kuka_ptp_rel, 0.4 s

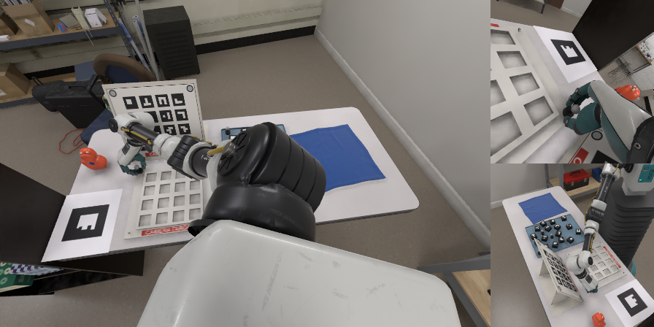R joints 38 23 47 53 -75 -74, 548 -358 30, 0 0 -100, 60 80 0, 18, tips 15 29 124, 24 63 125, 7 62 126, -10 43 56, -22 42 51. Torso joints 415. Base. Head -75 57. Camera 13 -72 724, 13 -52 -84, -97 -26 1

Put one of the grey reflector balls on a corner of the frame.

PTP_REL {A1 -1.00, A2 0.53, A3 3.93, A4 0.18, A5 -2.15, A6 2.08}
GRIP(27.7)
SET_thumb({thumb_x -0.2, thumb_y -8.0, thumb_z 0.5})
SET_index({index_x 0.2, index_y 6.7, index_z 0.3})
SET_middle({middle_x -0.9, middle_y 6.0, middle_z 0.6})
